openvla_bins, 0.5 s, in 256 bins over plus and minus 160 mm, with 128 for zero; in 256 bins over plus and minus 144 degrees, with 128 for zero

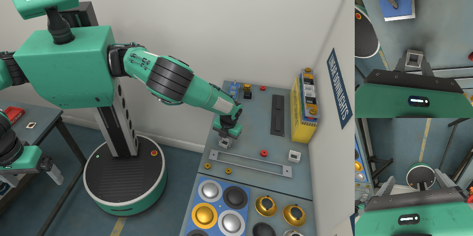R -369 164 592, 6 69 72, -100 6 2, 110. L 214 106 1013, 6 69 72, 83 37 -42, 39. Base. Camera 1633, -6 -69 -72

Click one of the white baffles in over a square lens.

128 128 128 128 128 128 255 130 77 104 128 127 127 72 128 128 128
